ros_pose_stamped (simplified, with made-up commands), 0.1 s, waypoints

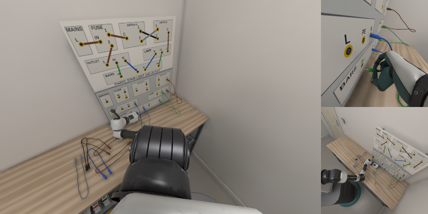R 287 -670 59, 14 -51 -85, -73 -63 26, 0, tips 14 35 106, 20 56 108, 7 45 62, -10 43 56, -22 42 51. Base. Head -84 43. Camera -2 -88 750, 8 -73 -68, -99 -10 0
pose: {position: {x: 0.2872, y: -0.6696, z: 0.0588}, orientation: {x: 0.887, y: -0.370, z: 0.172, w: 0.217}}
gripper: {position: 0.0000}
thumb: {thumb_x: 0.0140, thumb_y: 0.0354, thumb_z: 0.1061}
index: {index_x: 0.0201, index_y: 0.0558, index_z: 0.1077}
middle: {middle_x: 0.0067, middle_y: 0.0450, middle_z: 0.0624}
ring: {ring_x: -0.0103, ring_y: 0.0426, ring_z: 0.0562}
little: {little_x: -0.0219, little_y: 0.0417, little_z: 0.0508}
base: {forward: 0.0000, left: 0.0000, turn_left: 0.000}
head: {pan: -1.467, tilt: 0.748}

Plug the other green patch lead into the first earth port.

pose: {position: {x: 0.2898, y: -0.6744, z: 0.0583}, orientation: {x: 0.883, y: -0.372, z: 0.179, w: 0.224}}
thumb: {thumb_x: 0.0148, thumb_y: 0.0431, thumb_z: 0.1023}
index: {index_x: 0.0206, index_y: 0.0479, index_z: 0.1022}
middle: {middle_x: 0.0067, middle_y: 0.0450, middle_z: 0.0632}
ring: {ring_x: -0.0104, ring_y: 0.0428, ring_z: 0.0561}
little: {little_x: -0.0214, little_y: 0.0417, little_z: 0.0507}
base: {forward: -0.0001, left: 0.0000, turn_left: 0.000}
head: {pan: -1.465, tilt: 0.748}
